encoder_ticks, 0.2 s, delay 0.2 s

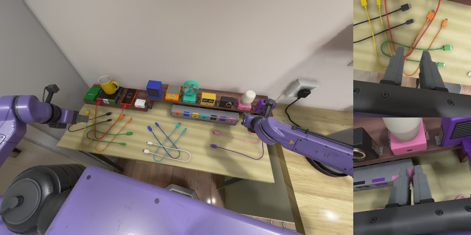R joints 99 62 60 123 14 59 67, 554 -211 136, 73 9 -68, 12 -99 0, 11. L joints 106 140 80 140 53 88 -19, 298 495 197, 44 5 -90, 12 -99 0, 28. Torso joints 826. Base. Head 16 57. Camera 117 19 679, 52 15 -84, 28 -96 0
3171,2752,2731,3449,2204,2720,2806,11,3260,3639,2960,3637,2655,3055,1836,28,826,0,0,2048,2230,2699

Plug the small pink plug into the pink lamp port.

3165,2716,2741,3392,2236,2692,2802,1,3260,3640,2960,3637,2655,3055,1835,28,826,0,0,2048,2230,2699
